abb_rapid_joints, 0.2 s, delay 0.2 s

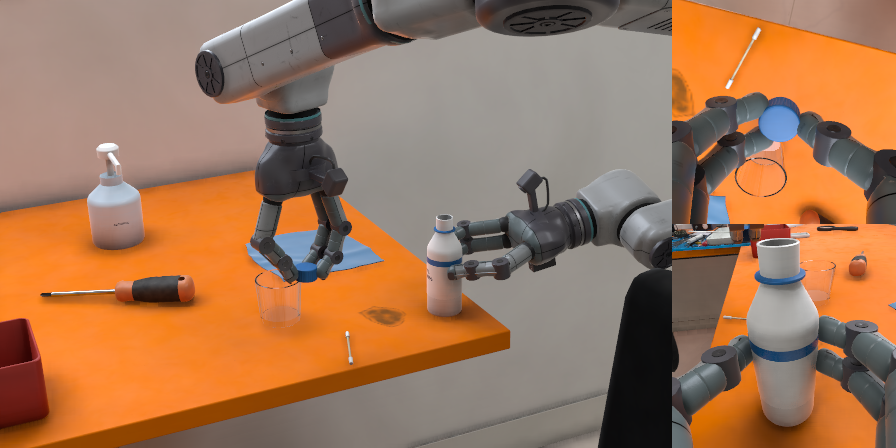R joints 53 -18 -92 61 27 -1 105, 430 467 63, 11 98 -16, 99 -11 0, 34, tips 0 -26 145, 12 26 146, -12 26 146. L joints 37 107 -51 86 -72 69 82, 403 667 111, -1 0 -100, -17 98 0, 14, tips 0 15 144, 12 -17 146, -12 -14 146. Torso joints 193. Camera -586 1021 578, 86 -35 -37, -39 -92 -4
T_ROB_R: MoveAbsJ [52.6,-18.3,-91.5,61.2,27.3,-0.5,105.1], vmax, fine, tool0;
T_ROB_R: g_MoveTo 34.3;
T_ROB_R: Set_thumb [0.0,-25.7,145.2];
T_ROB_R: Set_index [11.5,25.6,145.9];
T_ROB_R: Set_middle [-11.5,25.6,145.7];
T_ROB_L: MoveAbsJ [36.8,107.0,-50.5,86.3,-71.9,68.6,82.0], vmax, fine, tool0;
T_ROB_L: g_MoveTo 13.8;
T_ROB_L: Set_thumb [0.0,15.4,143.9];
T_ROB_L: Set_index [11.5,-17.5,146.2];
T_ROB_L: Set_middle [-11.5,-13.5,146.0];
Set_torso [192.8];

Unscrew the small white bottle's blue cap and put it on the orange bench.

T_ROB_R: MoveAbsJ [52.5,-18.2,-91.7,61.0,27.4,-0.7,105.1], vmax, fine, tool0;
T_ROB_R: g_MoveTo 19.1;
T_ROB_R: Set_thumb [0.0,-1.4,136.2];
T_ROB_R: Set_index [11.5,3.1,138.0];
T_ROB_R: Set_middle [-11.5,4.0,138.1];
T_ROB_L: MoveAbsJ [34.3,100.1,-55.1,76.4,-71.9,62.7,64.1], vmax, fine, tool0;
T_ROB_L: g_MoveTo 0.4;
T_ROB_L: Set_thumb [0.0,-6.6,132.8];
T_ROB_L: Set_index [11.5,4.0,136.8];
T_ROB_L: Set_middle [-11.5,1.9,139.5];
